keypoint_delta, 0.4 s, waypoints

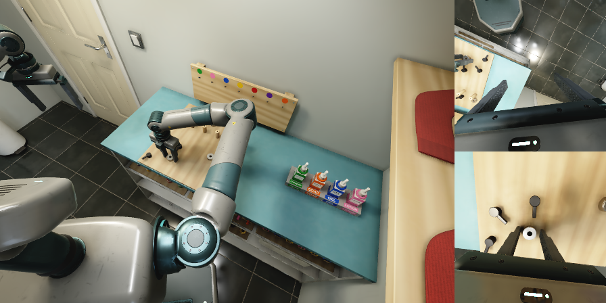R -251 869 554, 0 100 0, 89 0 -45, 52. L -637 587 602, 0 100 0, -99 0 -11, 128. Base. Camera 894, 3 82 57, 100 -4 0

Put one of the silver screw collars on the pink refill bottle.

R499500500522500490483500510 L500500500500500501500500501 B500500501
